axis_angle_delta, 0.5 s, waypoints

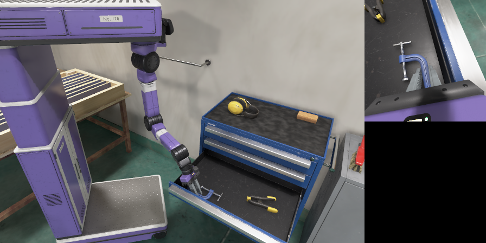R 529 -441 20, 34 -34 -88, -71 -71 0, 21. Camera 269 -1270 1015, 17 84 -52, 98 -19 1

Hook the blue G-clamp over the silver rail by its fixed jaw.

position: 4.3 2.1 14.4; rotation: 0.42 -0.85 0.30 10.3; gripper: 0.0
